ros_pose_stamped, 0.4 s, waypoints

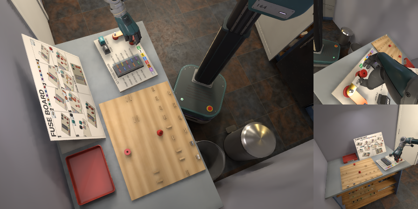R 186 -482 63, 0 2 -100, 49 87 2, 38, tips 15 20 124, 24 73 125, 6 73 125, -10 40 66, -22 39 60. Base. Camera 796 -244 1045, -32 -2 -95, -31 95 8
pose: {position: {x: 0.1863, y: -0.4824, z: 0.0634}, orientation: {x: -0.251, y: -0.968, z: -0.012, w: 0.001}}
gripper: {position: 0.0376}
thumb: {thumb_x: 0.0150, thumb_y: 0.0205, thumb_z: 0.1243}
index: {index_x: 0.0236, index_y: 0.0730, index_z: 0.1254}
middle: {middle_x: 0.0063, middle_y: 0.0732, middle_z: 0.1252}
ring: {ring_x: -0.0101, ring_y: 0.0401, ring_z: 0.0661}
little: {little_x: -0.0216, little_y: 0.0390, little_z: 0.0596}
base: {forward: 0.0000, left: 0.0000, turn_left: 0.000}

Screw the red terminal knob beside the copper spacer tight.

pose: {position: {x: 0.1865, y: -0.4846, z: 0.0641}, orientation: {x: 0.180, y: -0.984, z: -0.014, w: 0.006}}
gripper: {position: 0.0375}
thumb: {thumb_x: 0.0145, thumb_y: 0.0204, thumb_z: 0.1243}
index: {index_x: 0.0236, index_y: 0.0727, index_z: 0.1256}
middle: {middle_x: 0.0063, middle_y: 0.0737, middle_z: 0.1252}
ring: {ring_x: -0.0101, ring_y: 0.0401, ring_z: 0.0657}
little: {little_x: -0.0214, little_y: 0.0391, little_z: 0.0597}
